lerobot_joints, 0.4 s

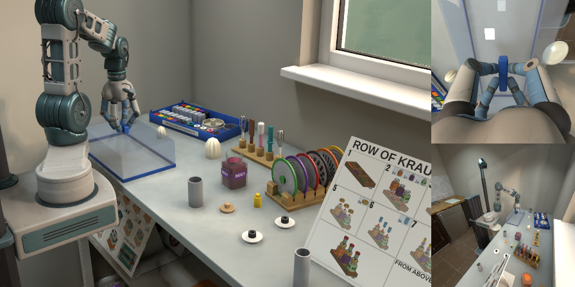R joints -64 31 0 127 0 53 -101, 371 308 114, 0 0 -100, -70 71 0, 25, tips 0 -22 156, 22 0 157, 0 22 157, -22 0 157. Torso joints 587. Base. Camera -302 -1128 701, 55 74 -39, 80 -60 -1
{"j1.pos": -64.5, "j2.pos": 31.0, "j3.pos": 0.4, "j4.pos": 126.9, "j5.pos": 0.1, "j6.pos": 52.7, "j7.pos": -101.0, "grip.pos": 16, "thumb_x.pos": 0.0, "thumb_y.pos": -21.9, "thumb_z.pos": 156.3, "index_x.pos": 22.2, "index_y.pos": 0.0, "index_z.pos": 157.2, "middle_x.pos": 0.0, "middle_y.pos": 22.0, "middle_z.pos": 157.4, "ring_x.pos": -22.0, "ring_y.pos": 0.0, "ring_z.pos": 156.9, "t1.pos": 587.4, "forward.pos": 0.0, "left.pos": 0.0, "turn_left.pos": 0.0}

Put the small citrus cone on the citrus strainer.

{"j1.pos": -64.5, "j2.pos": 31.0, "j3.pos": 0.3, "j4.pos": 126.9, "j5.pos": 0.1, "j6.pos": 52.9, "j7.pos": -101.0, "grip.pos": 24, "thumb_x.pos": 0.0, "thumb_y.pos": -30.3, "thumb_z.pos": 155.9, "index_x.pos": 30.0, "index_y.pos": 0.0, "index_z.pos": 156.7, "middle_x.pos": 0.0, "middle_y.pos": 30.6, "middle_z.pos": 157.1, "ring_x.pos": -29.9, "ring_y.pos": 0.0, "ring_z.pos": 156.4, "t1.pos": 587.5, "forward.pos": 0.0, "left.pos": 0.0, "turn_left.pos": 0.0}
